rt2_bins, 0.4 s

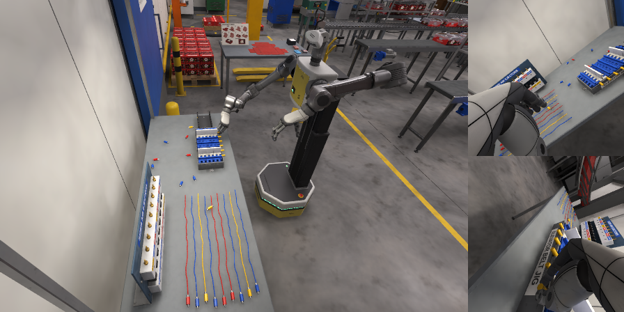R 663 29 60, 46 -2 -89, 5 100 0, 0, tips 16 38 134, 18 61 136, 7 47 76, -11 38 68. L 405 540 403, 0 0 -100, -100 0 0, 104, tips 9 10 133, 25 -112 135, 6 -113 135, -11 -113 131. Base. Camera 834 1369 1066, -16 -72 -68, -99 16 5

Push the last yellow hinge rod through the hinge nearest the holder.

0 129 128 128 128 128 128 255 129 125 129 128 131 130 128 128 128 128 127 129 128 128 128 128 128 128 0 128 128 128 128 128 128 128 128 128 128 128 128 128 128 128
